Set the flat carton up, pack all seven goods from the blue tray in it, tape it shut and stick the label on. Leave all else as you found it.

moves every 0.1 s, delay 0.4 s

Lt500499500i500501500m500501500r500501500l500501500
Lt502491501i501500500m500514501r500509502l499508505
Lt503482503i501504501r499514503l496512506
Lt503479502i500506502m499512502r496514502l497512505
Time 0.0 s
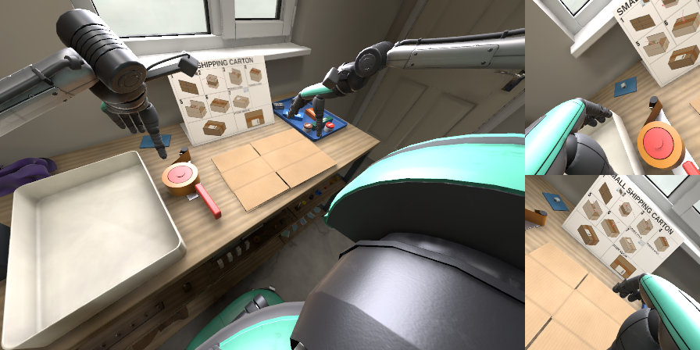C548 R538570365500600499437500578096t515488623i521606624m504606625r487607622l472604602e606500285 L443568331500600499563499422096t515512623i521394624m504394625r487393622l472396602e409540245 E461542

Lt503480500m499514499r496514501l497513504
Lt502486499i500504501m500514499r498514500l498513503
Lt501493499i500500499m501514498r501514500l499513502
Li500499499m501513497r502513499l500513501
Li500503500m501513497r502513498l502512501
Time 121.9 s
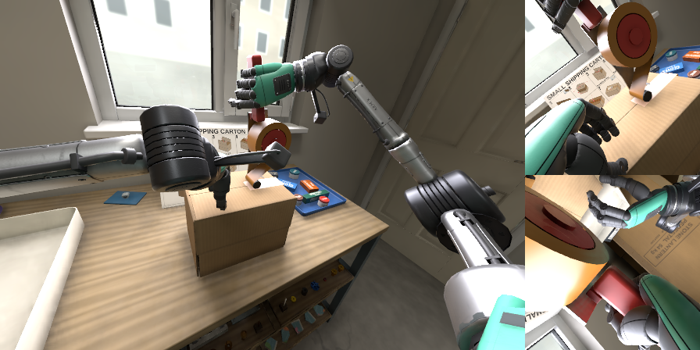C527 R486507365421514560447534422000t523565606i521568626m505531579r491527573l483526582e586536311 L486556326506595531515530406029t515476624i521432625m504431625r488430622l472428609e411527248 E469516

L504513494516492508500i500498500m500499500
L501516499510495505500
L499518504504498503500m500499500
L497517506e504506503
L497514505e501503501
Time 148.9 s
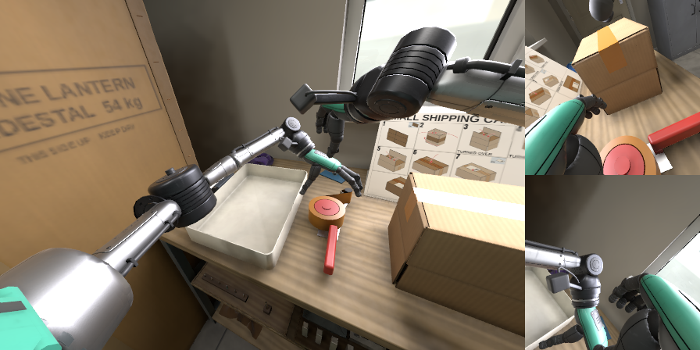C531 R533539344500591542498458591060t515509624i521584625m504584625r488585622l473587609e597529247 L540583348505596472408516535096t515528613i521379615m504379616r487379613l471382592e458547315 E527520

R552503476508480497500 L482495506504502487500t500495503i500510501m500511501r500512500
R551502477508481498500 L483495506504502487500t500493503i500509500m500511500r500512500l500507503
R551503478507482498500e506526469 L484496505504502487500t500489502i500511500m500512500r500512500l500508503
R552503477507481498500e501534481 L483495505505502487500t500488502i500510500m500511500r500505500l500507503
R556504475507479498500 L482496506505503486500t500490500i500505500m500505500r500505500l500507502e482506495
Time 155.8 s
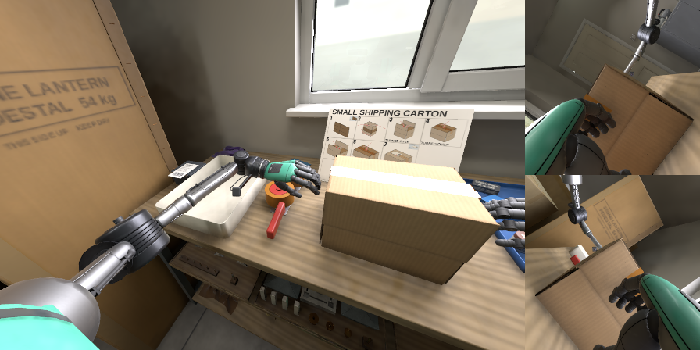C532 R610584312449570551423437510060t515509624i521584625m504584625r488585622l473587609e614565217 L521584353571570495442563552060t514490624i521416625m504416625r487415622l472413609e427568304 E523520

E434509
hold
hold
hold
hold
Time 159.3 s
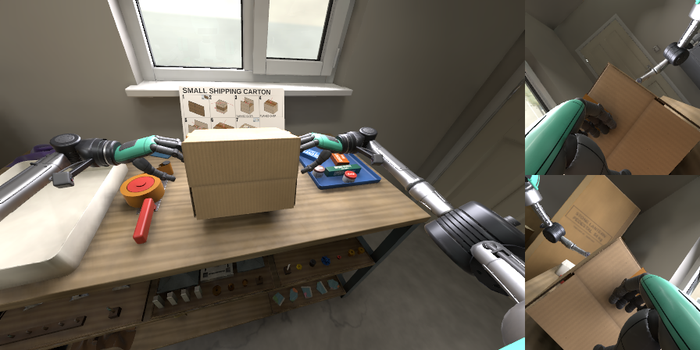C538 R532572358429569484432428491059t515509624i520583625m504583625r488585622l473587609e593561290 L449572342572569511434573482058t514491624i521418626m505417625r487415622l472413609e398562253 E486525

R493499496474502501500i501511500m499514501e494516496 L513500497476497489500i501490499e506518494
R493499496474503501500e497516493 L514498497477497489500e503517491
R493499496474504500500i501512500e502516491 L514498496476496489500m498486501e503519489
R493498496474504500500m498512501e505515488 L514497496476495490500e500517486
R493497495474504499500m499511502e507514487 L515497496476495491500i502491500m498487502e496512485
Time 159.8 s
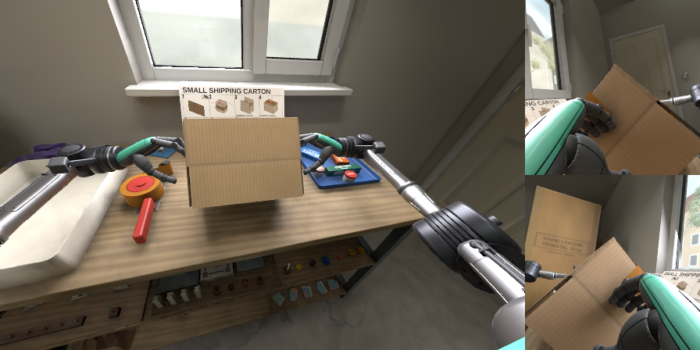C538 R532569356426550456435430530060t515509624i521582625m504585624r488585622l473587609e589562291 L451569340586550488452570447059t514491624i521417625m505415624r487415622l472413609e401566254 E486525

R493497496474505498500i501512500e508514486 L515497496476495491500m499488502e493508485
R493497496475505498500i501513500m499510502 L516497496476495491500m499489502e495509485
R492497496475504497500m499509502 L516498497476495491500i502493501m499490503e496507486
R492499496474503496500m499507501 L516499497476496492500
R492501496474503495500i502510499m499506501e509503490 L516500498475497493500m499491503
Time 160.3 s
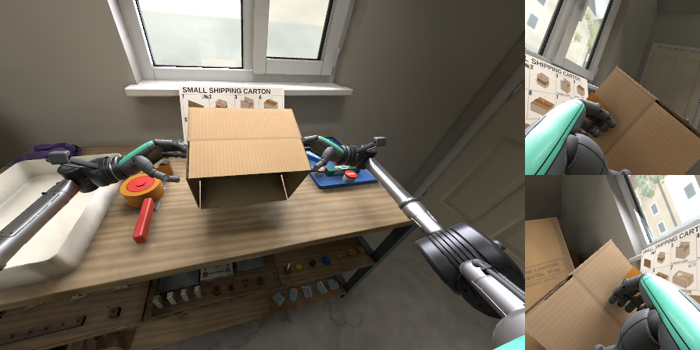C538 R533567356420524445441452565061t515509624i521583625m504587625r488585622l473587609e591570286 L453567339596524483473548416062t514491624i520415625m504413624r487415622l472413609e400574246 E486525

R491502497474501495500m499504501 L516501499474498493500i502495500m500492502
R491501499474500494500i502508499m499502501 L515500500474499493500i502496500
R491501499474499493500i502506500m499501501 L514500501474500494500i502498500m500493502
R491501499474498494500i501505500m499500501 L513500501475501494500i501499500
R491502500474498494500i501504500m499499501 L513501502475501493500i501500500m500494502
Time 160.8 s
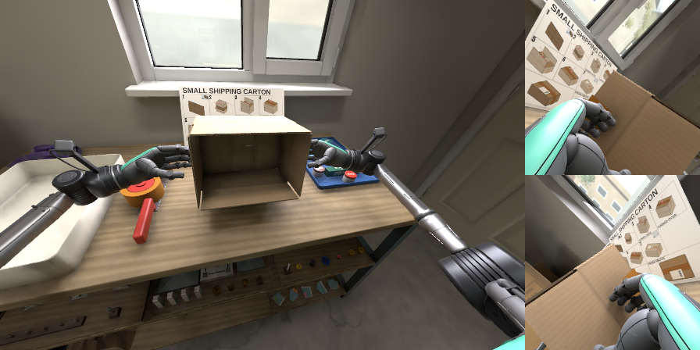C538 R533565357414501450450496586065t515509624i521588625m504590626r488585622l473587609e599573277 L456566340600501492492503400063t514491624i521412626m503413626r487415622l472413609e394575236 E486525

R491504500474498493500i501503500m499499501 L513502503474501493500i501500500
R491506500474498493500i501503500m499498501 L512505503474501493500i501501500m500493502e496482511
R490509500474498493500i501503500 L511507504474501494500e498484512
R489511501474498493500i501503500m499498500 L510509505474501494500i501501500e502488513
R489511502474499494500 L510510505474500493500i500501500e504490514
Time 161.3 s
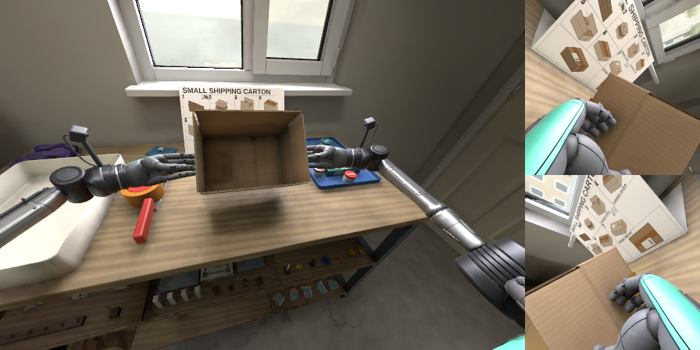C538 R534566360411489456455538581064t515509624i521588625m504588626r488585622l473587609e603568277 L457566342599489500496462408062t514491624i521412626m503415626r487415622l472413609e389568236 E486525

R489512501475499494500 L509511505476500494500i500501500m501492501
R489513500477498494500i500503501m500499501 L509511505477501494500i500501500
R489512501479498495500 L509511505479501494500
R489512501481498496500i500502501m500499501 L509512505481501495500i499502500m502492502
R490511499488498498500i499502500m500498500 L509510503488501496500
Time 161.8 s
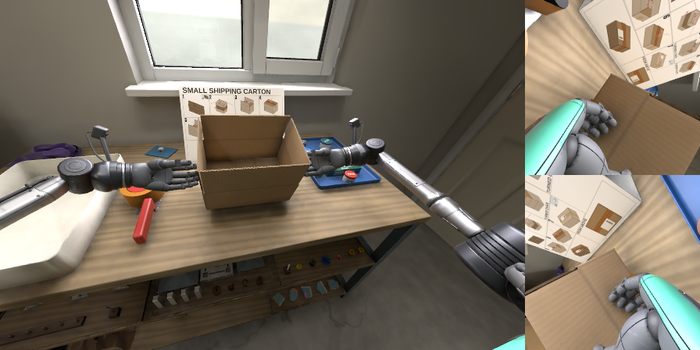C538 R533571363408482466465576554062t515509624i522586625m503586625r488585622l473587609e602563281 L458572345598483511494423436061t514491624i522414626m503416626r487415622l472413609e387559240 E486525

R490510497495497500500 L509509501
R491510496m501499500 L510509500i499502500m501492502
R492510496 L509508500
R492508496 L510504500
Ri498511500m500504500 L509501500m501491502
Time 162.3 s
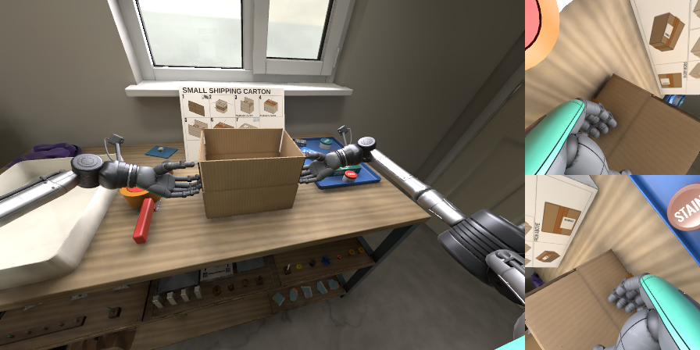C538 R532579365406482472474592529059t515509624i522583626m503583626r488585622l473587609e597562286 L457579347597483517490408463060t514491624i521416625m504416625r487415622l472413609e390557246 E486525

Ri498513500 Li499499500
Ri498515500m500506501 Lm500489502
R494502497i498516500 L508499500t501501500i499497500m500487502r500499500l500499500
R500502498i498517500m499506501 L502499498i499496500
R508502500i498516500 L494499496m500486502
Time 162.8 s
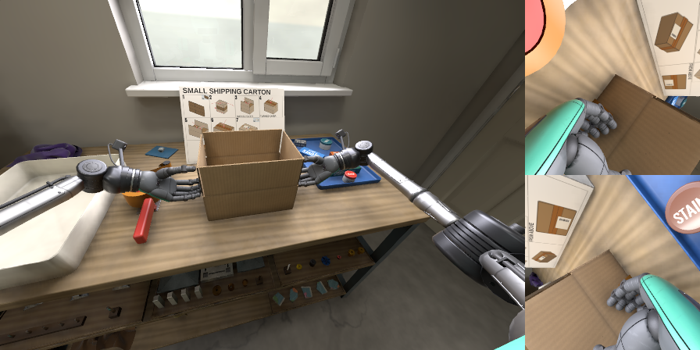C538 R531581366406482471473592529055t515509624i522577625m504581625r488585622l473587609e596563287 L457582347597482517490408463058t514491624i521418625m505418625r487415622l472413609e391559246 E486525

R514501503i499512499m499502500 L487501496i500498500
R516499504501499500500i501498500m500498500 L484499496i501500500m500500499
R511497501507496496500i502491500 L489498492503503500500i501501500m499508498
R506495498513494492500i501490500e505488502 L496496490505505501500m499509498
R503494498517493489500e508487500 L500496490505506501500m500506499
R503495498518493488500 L501496490506506501500m500503500
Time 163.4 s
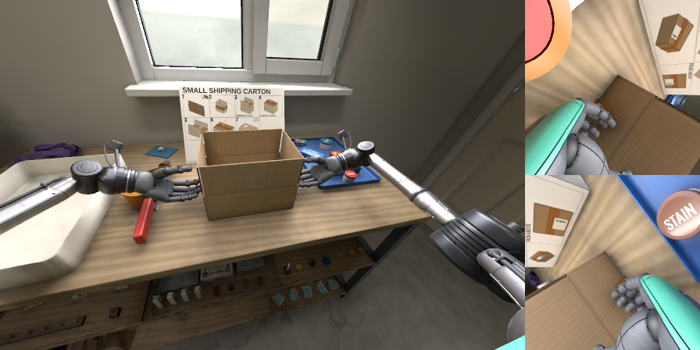C538 R535582366406481470472592528067t515509624i519595625m503587626r488585622l473587609e595562287 L454582346597481516488408463067t515491624i520414625m505404627r487415622l472412609e390559244 E486525

R502495498518492489500 L500496489506506502500
R503494498518492489500 L500496488506507502500
R503493496519492488500 L501494485508509502500e496497496
R504493494520492487500 L501493481511511503500e495496495
R505492492521491486500 L501491476514514504500
